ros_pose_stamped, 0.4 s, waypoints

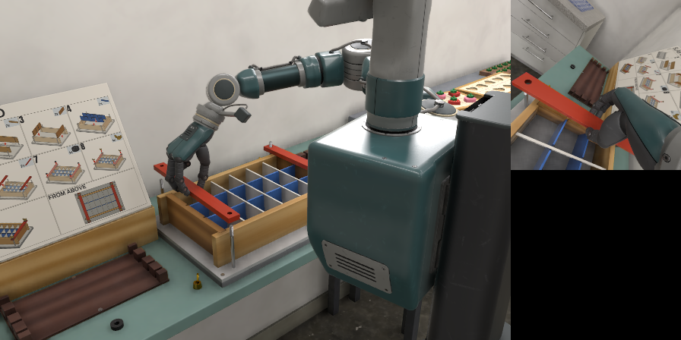R 530 -38 136, 0 1 -100, 21 98 1, 24, tips 15 25 124, 23 64 125, 6 64 125, -10 43 56, -22 42 51. Base. Camera -253 630 660, 60 -67 -43, -76 -65 -3
pose: {position: {x: 0.5299, y: -0.0380, z: 0.1357}, orientation: {x: -0.107, y: -0.994, z: -0.004, w: 0.002}}
gripper: {position: 0.0240}
thumb: {thumb_x: 0.0151, thumb_y: 0.0252, thumb_z: 0.1241}
index: {index_x: 0.0235, index_y: 0.0639, index_z: 0.1252}
middle: {middle_x: 0.0063, middle_y: 0.0645, middle_z: 0.1245}
ring: {ring_x: -0.0100, ring_y: 0.0432, ring_z: 0.0556}
little: {little_x: -0.0220, little_y: 0.0419, little_z: 0.0506}
base: {forward: 0.0000, left: 0.0000, turn_left: 0.000}

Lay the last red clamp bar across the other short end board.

pose: {position: {x: 0.5250, y: -0.0353, z: 0.1312}, orientation: {x: -0.095, y: -0.996, z: -0.002, w: 0.002}}
gripper: {position: 0.0093}
thumb: {thumb_x: 0.0162, thumb_y: 0.0339, thumb_z: 0.1222}
index: {index_x: 0.0227, index_y: 0.0586, index_z: 0.1237}
middle: {middle_x: 0.0063, middle_y: 0.0625, middle_z: 0.1245}
ring: {ring_x: -0.0102, ring_y: 0.0434, ring_z: 0.0556}
little: {little_x: -0.0216, little_y: 0.0419, little_z: 0.0506}
base: {forward: 0.0000, left: 0.0001, turn_left: 0.000}
